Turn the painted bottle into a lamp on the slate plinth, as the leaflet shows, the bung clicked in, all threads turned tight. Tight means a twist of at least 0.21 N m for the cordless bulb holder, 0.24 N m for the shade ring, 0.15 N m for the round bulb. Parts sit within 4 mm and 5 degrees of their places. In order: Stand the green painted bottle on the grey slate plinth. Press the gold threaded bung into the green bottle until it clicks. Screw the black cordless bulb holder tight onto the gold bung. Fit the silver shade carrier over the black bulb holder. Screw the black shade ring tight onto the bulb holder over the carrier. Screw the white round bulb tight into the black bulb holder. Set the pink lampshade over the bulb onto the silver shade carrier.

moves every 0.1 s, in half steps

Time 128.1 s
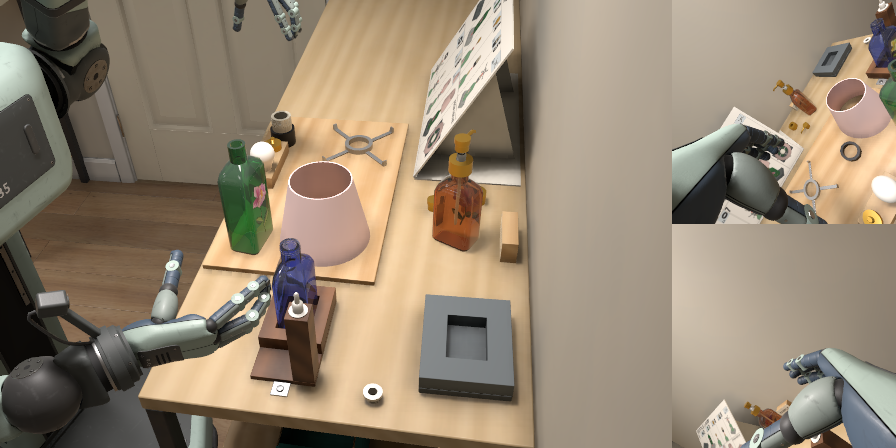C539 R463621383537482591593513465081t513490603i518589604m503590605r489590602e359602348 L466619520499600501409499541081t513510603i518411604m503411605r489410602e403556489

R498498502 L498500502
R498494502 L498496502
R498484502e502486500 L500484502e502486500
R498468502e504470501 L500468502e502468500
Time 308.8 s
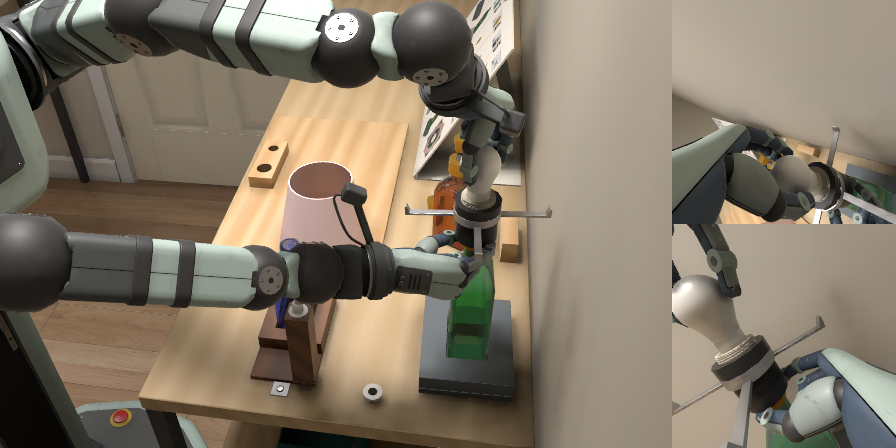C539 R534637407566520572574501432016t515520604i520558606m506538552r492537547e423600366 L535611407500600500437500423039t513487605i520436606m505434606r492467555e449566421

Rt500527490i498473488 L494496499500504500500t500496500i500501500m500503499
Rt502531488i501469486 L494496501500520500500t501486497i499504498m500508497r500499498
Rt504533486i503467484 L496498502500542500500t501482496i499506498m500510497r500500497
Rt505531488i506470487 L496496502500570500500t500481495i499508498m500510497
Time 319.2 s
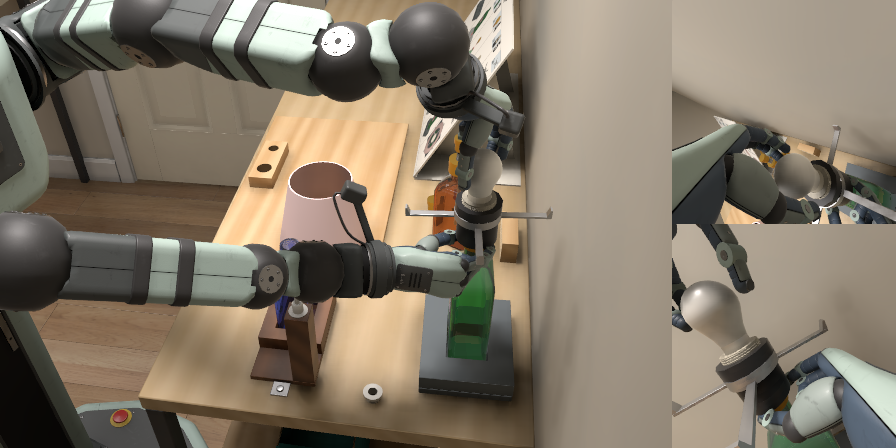C539 R534636407567520572573500432015t513520604i514558605m506538553r491537547e423600366 L534611407500600500438500422058t512496604i520426605m505426606r492466555e450569421

Rt502524492i503476491
Rt502522493i502478492
Rt503526491i504474490 L498502504
Rt504532487i506469486 L498504504
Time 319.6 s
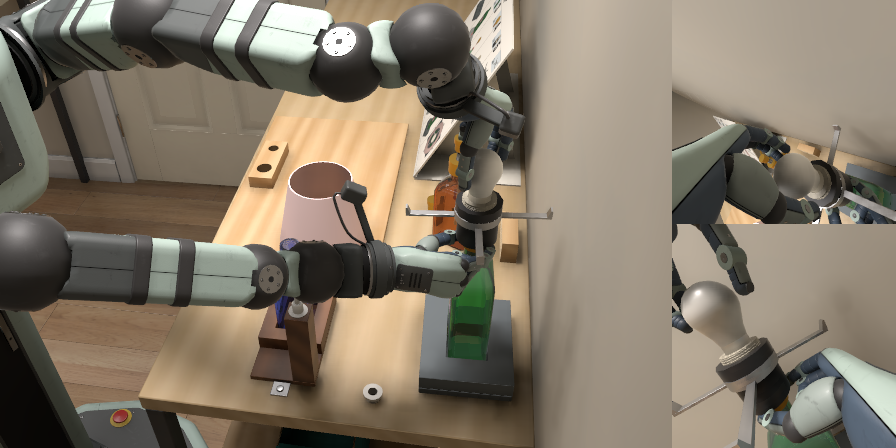C539 R534636407567519572574500432015t512520604i512558605m506538553r491537547e423600366 L534611407500600500438500422058t512496604i520426605m505426606r492466555e450570421

Rt503529489i505472488 L498504504
Rt504532487i506469486
Rt505536484i507466483
Rt503531488i505470487
Rt502523492i504477492m500501499r500500499 Lt500499500i500501500m500501500
Rt502520494i503481494 Lt500495500i500504500m500505500
Rt501522493i502479492 L494496499500502500500t500492500i500508500m500508500
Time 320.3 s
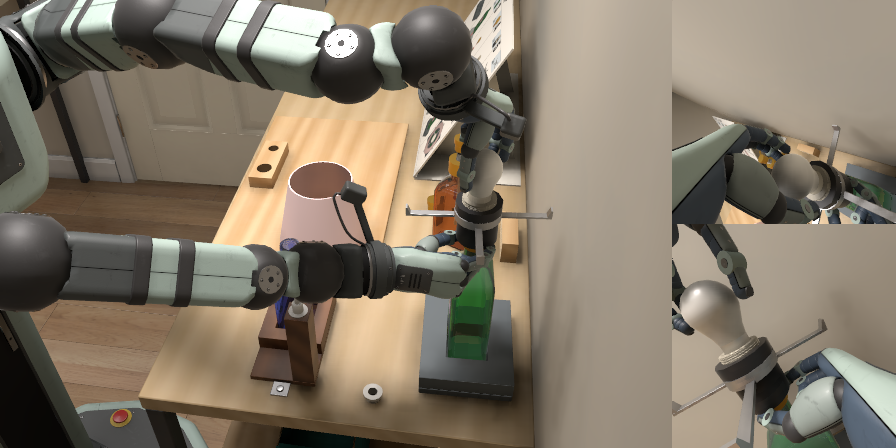C539 R534636407566520572573500432015t513520604i514558605m506538552r491537546e423600366 L535612407500600500438500422057t512496604i520426605m505426606r492466555e450570421

Rt502526491i503474490 L494496499500504500500t500490500i500510500m500510500
Rt501521494i502479493 L494496499t500489500i500511500m500511500
Rt502524492i504477492r500500501 L496496500500502500500t500489500i500511500m500511500
Rt503528490i505472489m500499501 L496498500500504500500t500494499i500502499m500503498
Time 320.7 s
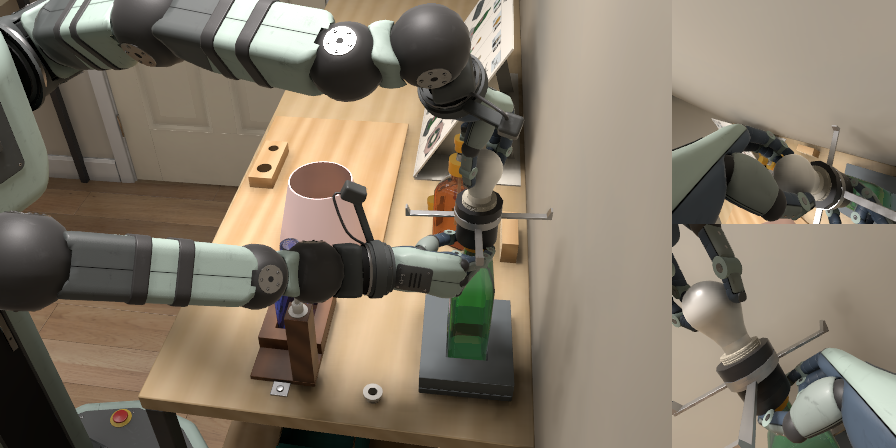C539 R534636407567519572573500432016t512520604i512558605m506538552r491537546e423600366 L535611407500600500436500423039t512488605i520437606m505436607r492466555e450569421

Rt502525492i504476491 L496498502500522498500t501484497i499505499m500507497r500500498
L496498504500546498500t502474493i499510497m500511495
Rt502522493i504479493 L494496503500572500500r500500497
Rt502526491i504475490 L496496504500594500500t501474493i499514497m500515496
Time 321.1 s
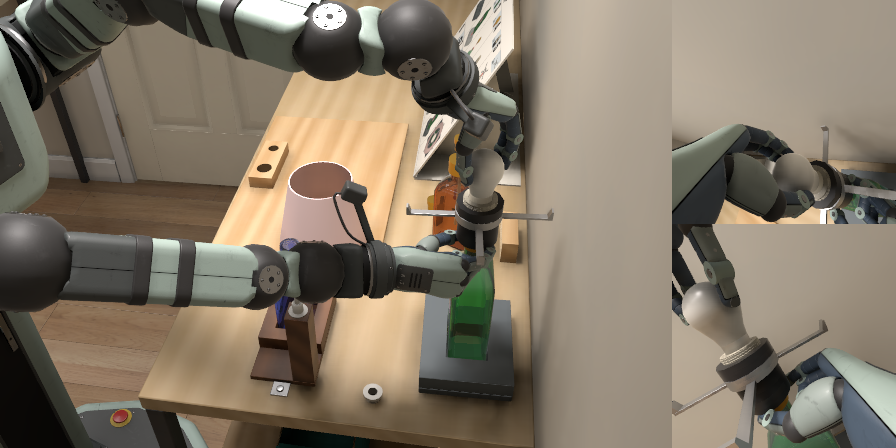C539 R534636407566519572574500432015t512520604i512558605m506537553r491537547e423600366 L535612407499600500415500447037t514486604i520436605m505436605r492466553e445556425

Rt503531488i506470487 L496496502500606498500r500500498e487422571
Rt502527491i504474490 L496496500498608498500r500500498
Rt502521493i504480493m500501499 L496496500500608500500
Rt501521493i500479492 L498496500500608500500t501474493r500500498
